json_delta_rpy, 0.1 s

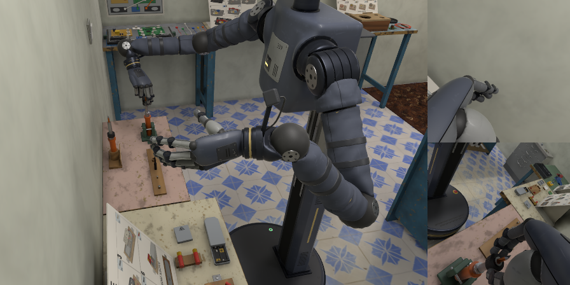R 498 -381 180, 2 5 -100, -43 90 4, 19, tips 15 30 124, 23 64 125, 6 65 125, -10 43 56, -22 42 51. L 458 333 495, 55 -83 -5, -82 -55 16, 96, tips 15 12 123, 21 -106 124, 4 -106 125, -13 -107 122, -28 -104 102. Base. Camera 532 914 873, -20 -79 -58, -97 23 3

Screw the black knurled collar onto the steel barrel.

{"right": {"position": {"x": 0.2, "y": 0.3, "z": -6.7}, "rotation": {"roll": 0.5, "pitch": 1.0, "yaw": 0.0}, "grip": 0.05}}
